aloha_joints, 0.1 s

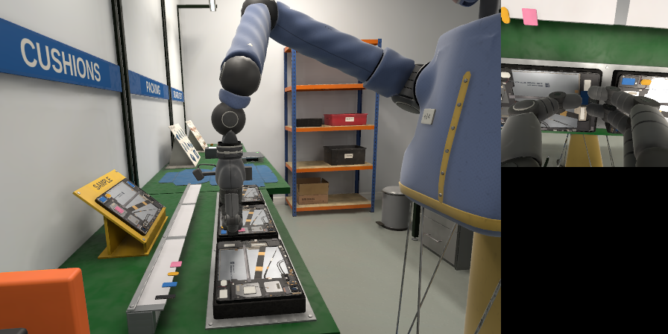R joints 119 10 -125 108 -54 18 -85, 690 48 877, 0 0 -100, 0 -100 0, 7, tips 0 -16 158, 15 14 160, -15 14 161. Torso joints 601. Base. Camera 692 769 1163, -7 -98 -18, -100 7 -3
[2.080, 0.177, -2.186, 1.889, -0.940, 0.318, -1.484, 0.05, 0.000, -0.016, 0.158, 0.015, 0.014, 0.160, -0.015, 0.014, 0.161, 0.601, 0.000, 0.000, 0.000]

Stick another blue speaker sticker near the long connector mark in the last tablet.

[2.062, 0.176, -2.196, 1.880, -0.932, 0.304, -1.502, 0.03, 0.000, -0.014, 0.157, 0.015, 0.013, 0.159, -0.015, 0.012, 0.160, 0.601, 0.000, 0.000, 0.001]
